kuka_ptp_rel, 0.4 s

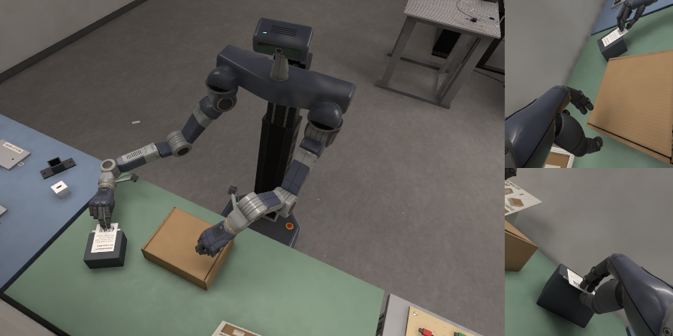R joints 46 44 -18 42 102 -65 -94, 656 -385 80, 65 40 -64, 55 33 77, 4, tips 15 36 125, 24 54 126, 7 56 125, -10 40 61, -21 39 56. L joints -9 55 -2 76 22 -99 -25, 593 40 183, 0 0 -100, -71 71 0, 50, tips 15 -14 125, 24 -79 126, 6 -79 125, -10 -40 66, -21 -39 59. Torso joints 593. Base. Camera 1011 306 1174, -61 -23 -76, -43 90 7

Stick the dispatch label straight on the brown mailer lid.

R: PTP_REL {A1 1.47, A2 -0.12, A3 -0.51, A4 4.91, A5 -1.83, A6 -0.19, A7 5.01}
R: GRIP(0.0)
R: SET_index({index_x -0.4, index_y -1.5, index_z -0.8})
R: SET_ring({ring_x 0.1, ring_y 0.9, ring_z -0.8})
R: SET_little({little_x 0.4, little_y 1.0, little_z -0.8})
L: PTP_REL {A1 -0.02, A2 -0.06, A3 -0.01, A4 0.24, A5 -0.01, A6 -0.12, A7 0.06}
L: GRIP(50.0)
